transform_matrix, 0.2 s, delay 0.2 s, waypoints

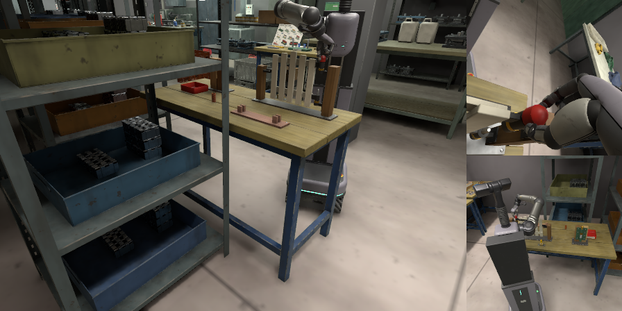R 478 -60 1071, 0 -1 -100, -58 82 -1, 11, tips 12 23 104, 13 55 105, 6 38 53, -8 36 46. Base. Camera 1907 -2 1273, -84 -29 -46, -33 94 1
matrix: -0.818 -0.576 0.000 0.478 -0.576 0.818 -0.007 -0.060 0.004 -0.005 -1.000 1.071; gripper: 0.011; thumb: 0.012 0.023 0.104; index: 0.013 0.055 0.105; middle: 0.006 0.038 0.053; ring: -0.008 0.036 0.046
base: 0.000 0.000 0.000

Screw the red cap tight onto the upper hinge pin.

matrix: -0.944 0.329 -0.002 0.477 0.329 0.944 0.007 -0.061 0.004 0.006 -1.000 1.072; gripper: 0.000; thumb: 0.015 0.039 0.100; index: 0.015 0.040 0.100; middle: 0.006 0.037 0.054; ring: -0.008 0.035 0.047
